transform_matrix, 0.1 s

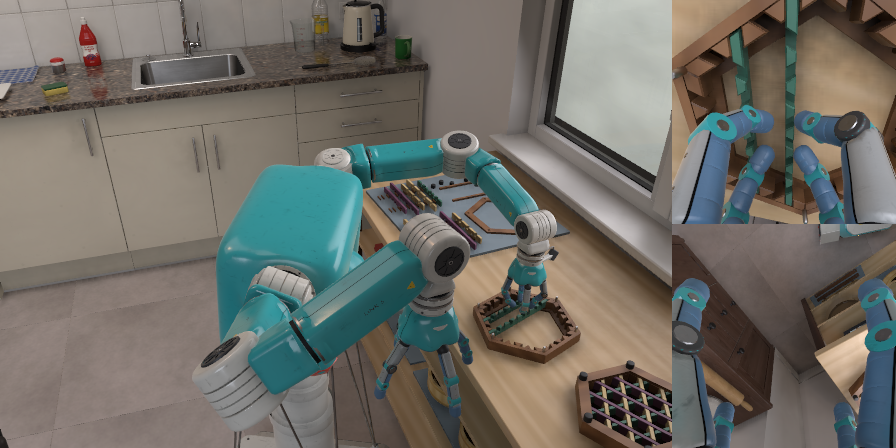R 303 -445 344, 0 0 -100, 83 56 0, 126, tips 0 -73 123, 72 0 123, 0 72 123, -72 0 123. L 530 117 53, -1 0 -100, 100 -2 -1, 26, tips 0 20 123, 20 0 123, 0 -20 123, -20 0 123. Base. Camera 293 -1094 974, -14 85 -51, 99 15 -3
right matrix: -0.564 0.826 -0.003 0.303 0.826 0.564 0.000 -0.445 0.002 -0.003 -1.000 0.344; gripper: 0.126; thumb: 0.000 -0.073 0.123; index: 0.072 0.000 0.123; middle: 0.000 0.072 0.123; ring: -0.072 0.000 0.123
left matrix: 0.020 1.000 -0.011 0.530 1.000 -0.020 0.001 0.117 0.001 -0.011 -1.000 0.053; gripper: 0.026; thumb: 0.000 0.020 0.123; index: 0.020 0.000 0.123; middle: 0.000 -0.020 0.123; ring: -0.020 0.000 0.123
base: 0.000 0.000 0.000

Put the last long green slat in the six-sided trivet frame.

right matrix: -0.564 0.826 -0.002 0.303 0.826 0.564 0.000 -0.445 0.001 -0.002 -1.000 0.344
left matrix: -0.068 0.998 -0.011 0.517 0.998 0.068 0.000 0.141 0.001 -0.011 -1.000 0.073; gripper: 0.027; middle: 0.000 -0.021 0.123; ring: -0.020 0.000 0.122
